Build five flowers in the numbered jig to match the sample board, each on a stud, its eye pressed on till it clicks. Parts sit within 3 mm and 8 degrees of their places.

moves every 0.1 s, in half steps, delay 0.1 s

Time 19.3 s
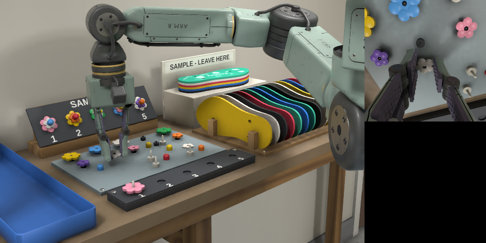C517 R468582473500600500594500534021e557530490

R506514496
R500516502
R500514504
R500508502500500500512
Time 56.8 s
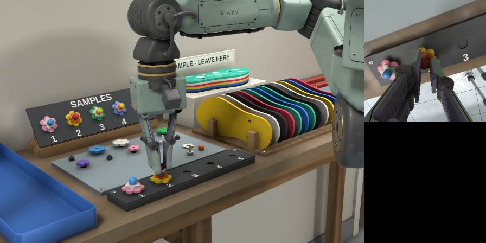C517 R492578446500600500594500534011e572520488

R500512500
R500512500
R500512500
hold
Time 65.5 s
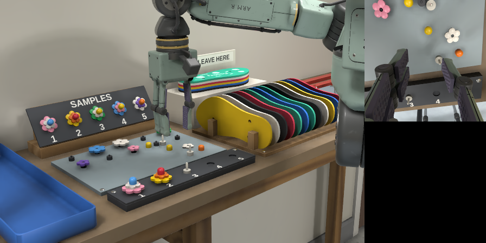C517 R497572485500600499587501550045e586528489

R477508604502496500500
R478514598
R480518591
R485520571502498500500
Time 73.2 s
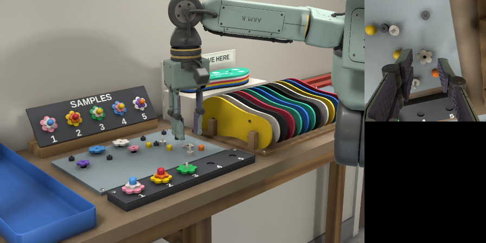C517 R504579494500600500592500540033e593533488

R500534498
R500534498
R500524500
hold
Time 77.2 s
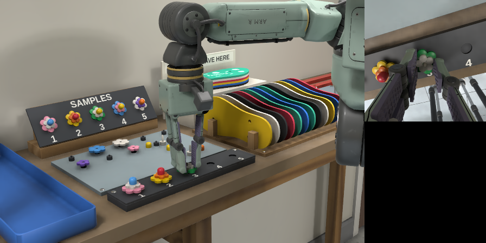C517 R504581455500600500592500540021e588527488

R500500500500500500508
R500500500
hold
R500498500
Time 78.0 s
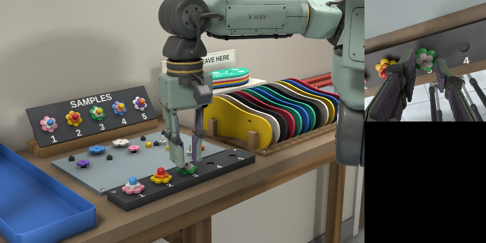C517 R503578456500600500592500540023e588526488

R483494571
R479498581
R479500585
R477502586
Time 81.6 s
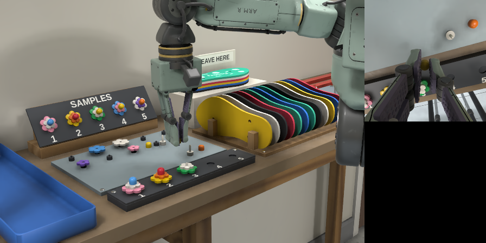C517 R500574469499600501592500540010e587527488

R514504437
R511506455
R506506476
R501502492
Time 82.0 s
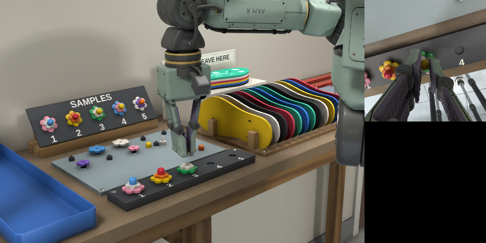C517 R503575457500600500592500540010e587525488

hold
R500500500
R500502500
R502506496e502496498
R503512492e502496498
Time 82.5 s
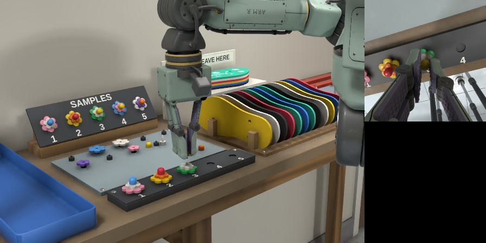C517 R503575456500600500592500539010e587525488

R503514492
R500514496
R500512500
R500512500
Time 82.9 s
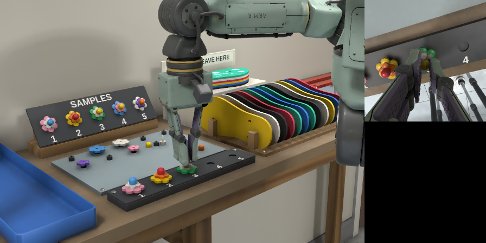C517 R503578455500600500592500540010e587525488

R500512500
R500514500
R500512500
hold
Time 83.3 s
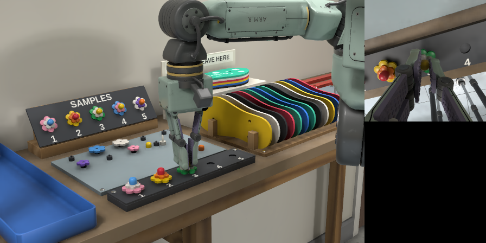C517 R503580455500600500592500540010e587526488

hold
R500502500
R500496500
R500496500
R500496500
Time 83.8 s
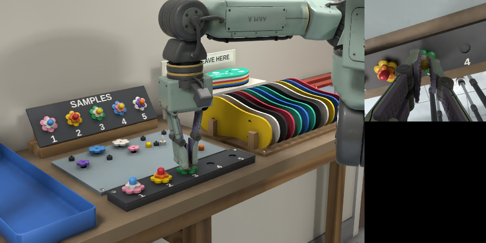C517 R503580455500600500592500540010e588526488

hold
hold
R500502500
R500504500500500500510
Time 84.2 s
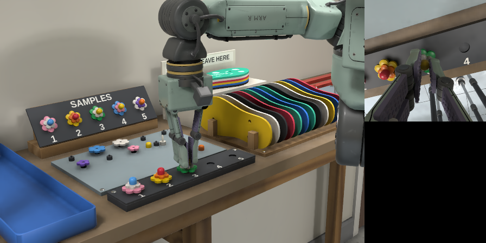C517 R503579455500600500592500540010e587526488

R500504500500500500509
hold
hold
R500498500
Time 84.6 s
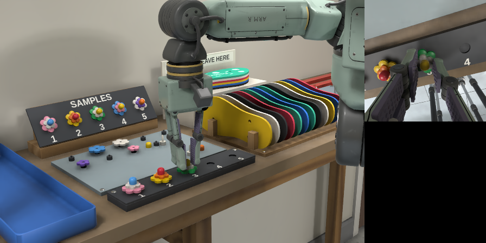C517 R503580455500600500592500540019e587526488

R500486500
R498474498
R485474487
R470486474
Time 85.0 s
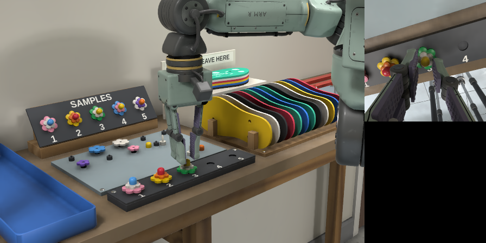C517 R503576455500600500592500539019e587525487

R458496465
R454500463
R462502468
R470506476
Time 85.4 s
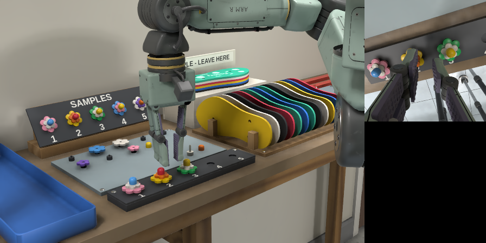C517 R495575448500600500592500540019e577521488

R485514489
R496520496
R500520500
R500514500
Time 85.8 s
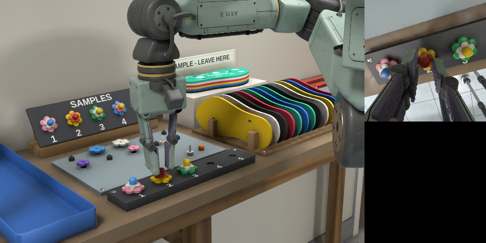C517 R492578446500600500592500540019e571521488

R500508500
hold
hold
R500500500500500500488
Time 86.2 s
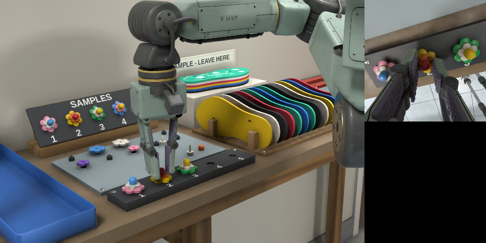C517 R492580446500600500592500540019e571522489

hold
hold
hold
hold
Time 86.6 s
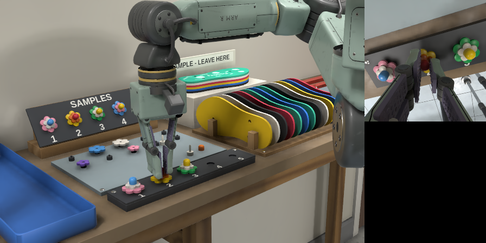C517 R492580446500600500592500540011e571522489

hold
R500498500500500500496
hold
R500500500500500500504
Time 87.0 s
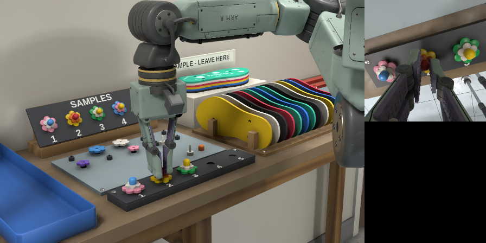C517 R492580446500600500592500540010e571522489

hold
hold
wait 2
R500496500
R500494500
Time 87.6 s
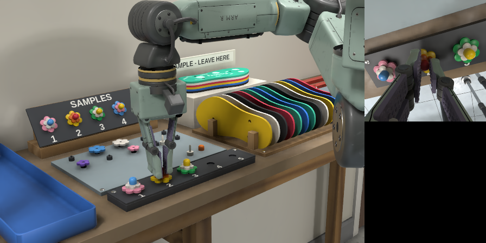C517 R492580446500600500592500540010e571522489

hold
hold
hold
R500504500
R500506500500500500510
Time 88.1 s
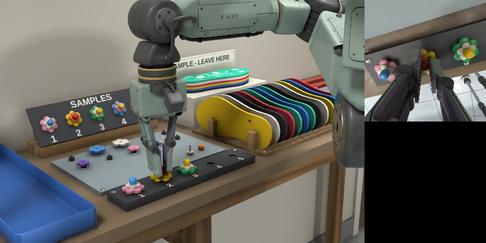C517 R492579446500600500592500540010e572522489

hold
hold
hold
R500498500
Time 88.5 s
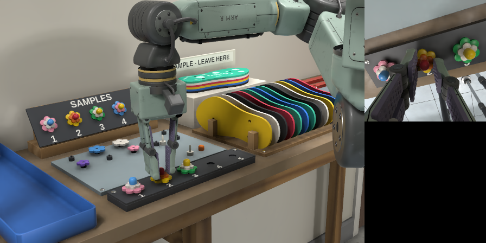C517 R492580446500600500592500540021e571522489

R500486500
R502474504
R510474525
R517484551500500500503
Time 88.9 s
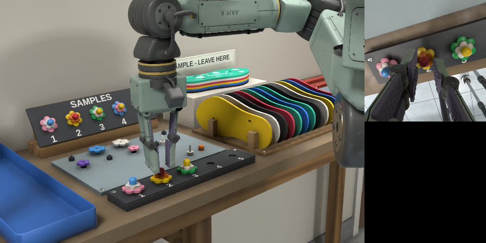C517 R492576446500600500592500540021e572521488

R527492572
R531498584
R534502588
R531506584
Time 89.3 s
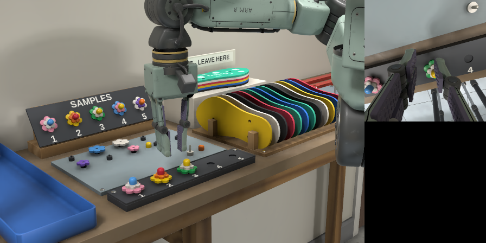C517 R498575461499600500592501540024e582524488

R529508584e546514493
R527512576
R522514563
R517514543
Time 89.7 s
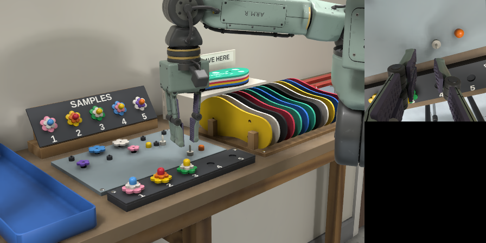C517 R504577478500600499592501540024e592528487

R509510521
R503504508
hold
hold
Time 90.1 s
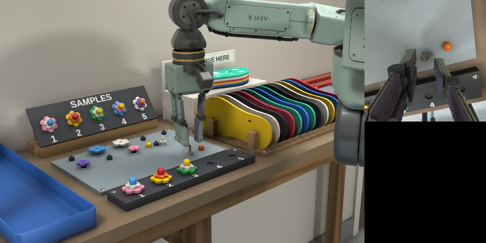C517 R505578482500600500592500540024e595531487

hold
hold
R500518500
R500534500
R502534500
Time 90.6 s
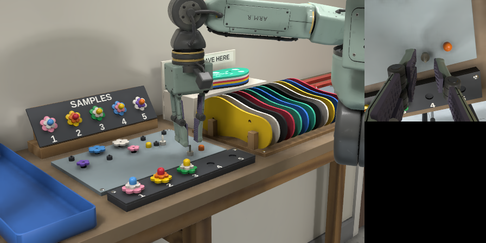C517 R505579482500600500592500540024e595531487

R500522500
R500510500
R500504500
hold
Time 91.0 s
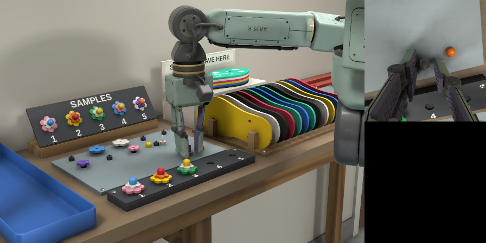C517 R505585482500600500592500540024e595533488

R500500500500500500485
hold
hold
hold
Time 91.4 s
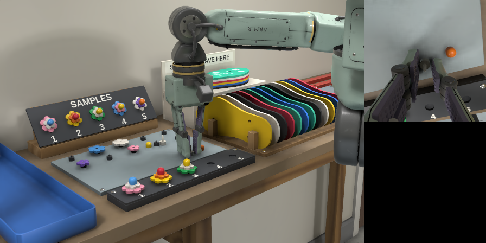C517 R505585482500600500592500540013e595534488

hold
hold
R500492500500500500496
R500478500
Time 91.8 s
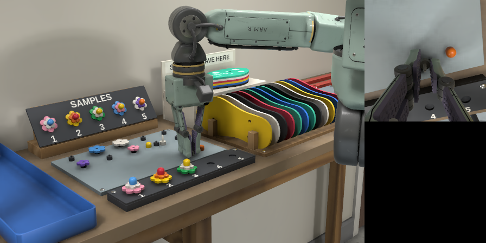C517 R505585482500600500592500540012e595534488

R505468490
R516466473
R527472452
R536482438
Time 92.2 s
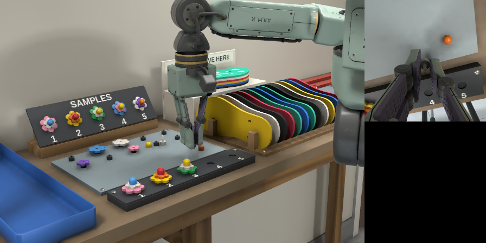C517 R507578479499600500592500540011e596531487

R536494438
R529504450
R518506469
hold
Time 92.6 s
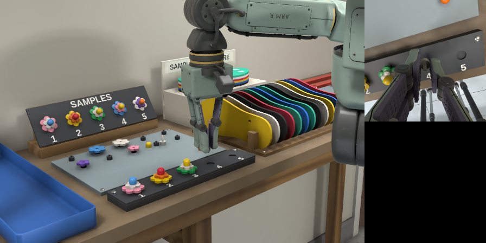C517 R514577467500600501592500540011e602529484

R502502496
hold
hold
R502512494
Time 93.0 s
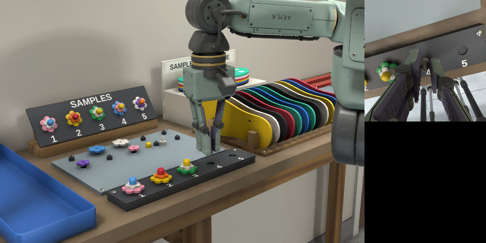C517 R514578466500600500592500540012e602529484

R503524490
R503528492
R502520496
R502514500
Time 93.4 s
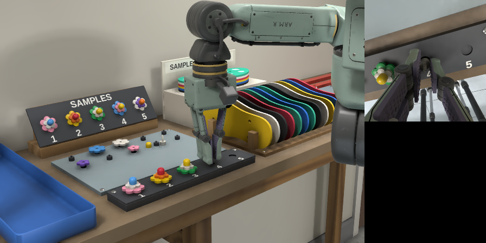C517 R515582465500600500592500540012e603531484

R500510500
hold
hold
hold
R500500500500500500510
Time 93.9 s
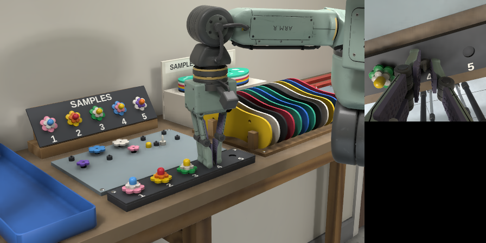C517 R515584465500600500592500540012e603532484

hold
hold
hold
hold
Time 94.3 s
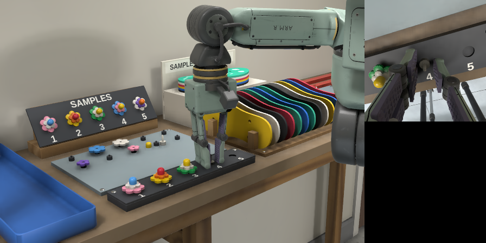C517 R515583465500600500592500540022e603532484

R500502500
R500494500
R500480500
R490462503500502500523
R475446510500504500500
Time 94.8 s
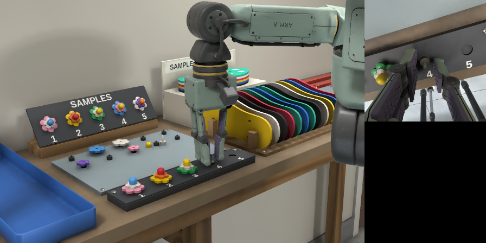C517 R515581465500600500592500539022e603531484

R451442521500506500500
R426450531500506500500
R406464538500508500500
R396478541500508500500
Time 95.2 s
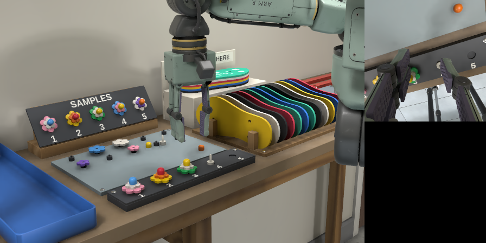C517 R503570470500600500593500536045e593525486

R397490543502508500500
R395496543502508500500
R395504543502508502500
R395514543502508502500
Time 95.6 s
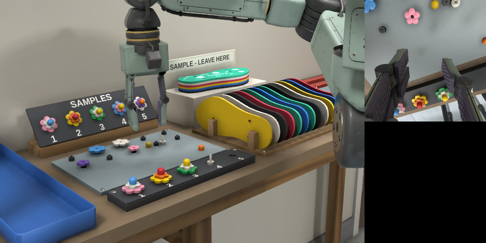C517 R482568478501600499595499530045e572522488

R400522540502508502500
R406532538502508502500
R422536533502506502500
R445538524502506502500
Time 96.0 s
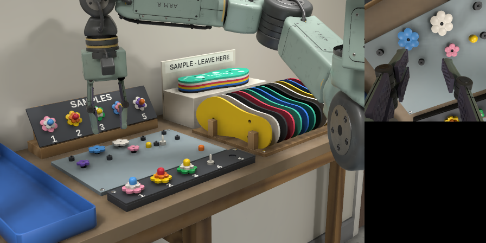C517 R462572486501600499597499525045e552524488

R467530514
R486518507
hold
R502500500500500502500
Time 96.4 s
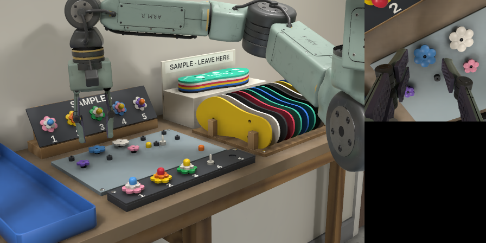C517 R456577489501600500597499523045e545527487

R500500500
R500510500
R500528502
R502536502
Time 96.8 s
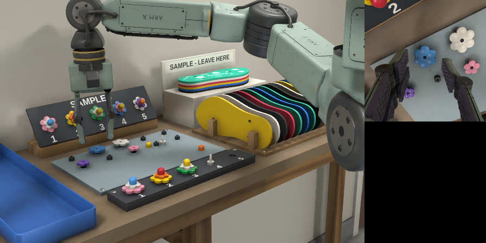C517 R456579489500600500597500523045e546527487

R500528500
R500516500
hold
R500502500
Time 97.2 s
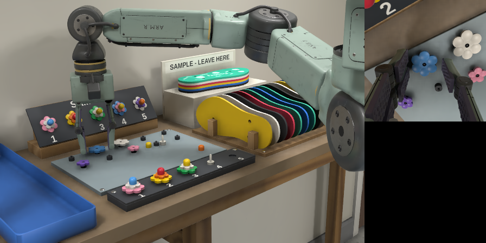C517 R456584489500600500597500523045e546530488

R500500500500500500482
hold
hold
hold
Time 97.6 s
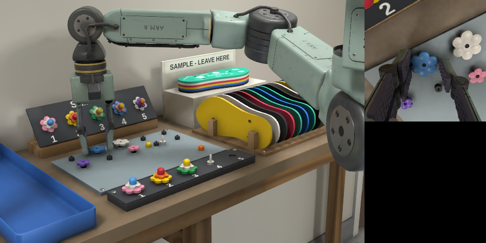C517 R456584489500600500597500523035e546530488

hold
hold
hold
R500500500500500500492
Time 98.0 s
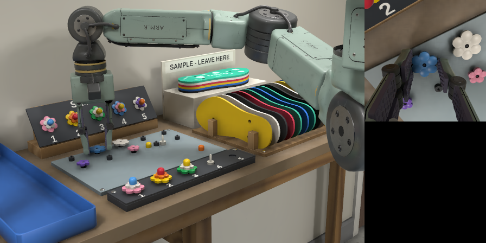C517 R456584489500600500597500522033e546530488

R500498500
R500486500
R504472498500498500500
R527464488500492500500
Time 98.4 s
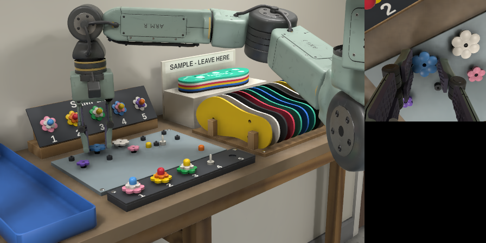C517 R456582489500600500597500523033e546530488

R557466478500486500500
R586472470500480500500
R602480463500476498500e599484508
R610490459498474498500e602488503
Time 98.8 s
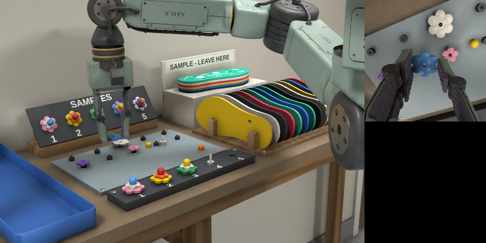C517 R469576484499600501594500533033e556526489

R610494459498474498500e600498500
R610498461498474498500e600506496
R612500459498474498500
R606502461498476498500
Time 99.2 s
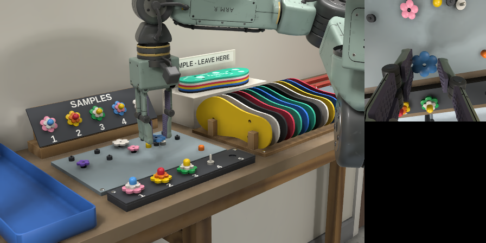C517 R491574476499600501587501550033e578525489

R598504464498476496500
R580506471498480498500
R559506478498486498500
R531504488
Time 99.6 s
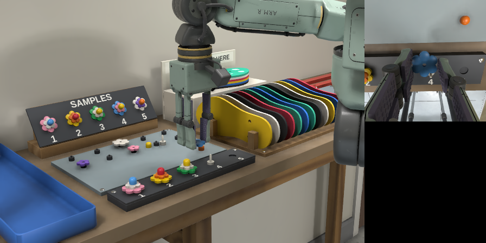C517 R510575469499600501578501563033e596529486

R512502495
hold
hold
R507502492
